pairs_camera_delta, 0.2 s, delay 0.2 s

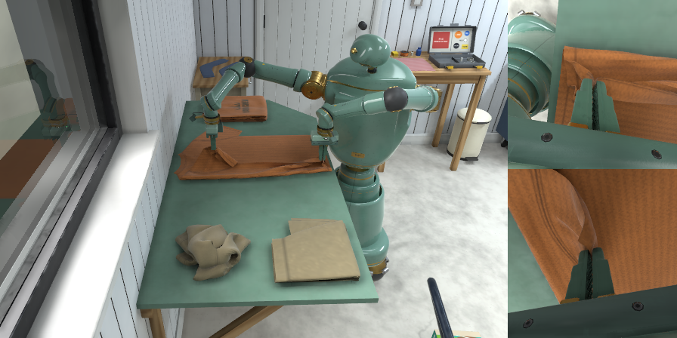R -177 -99 1851, 0 84 55, -3 -55 84, 4. L 300 -53 1850, 0 83 55, -100 2 -3, 4. Base. Camera 1039, 0 -83 -55

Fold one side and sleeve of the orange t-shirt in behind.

R: position x=+1 y=+7 z=+39 rotation rx=+0.2 ry=+0.0 rz=+0.0 grip=-4 | L: position x=+2 y=+10 z=-3 rotation rx=-0.1 ry=+0.0 rz=-0.1 grip=-4 | base forward=+0 left=+0 turn_left=+0.0
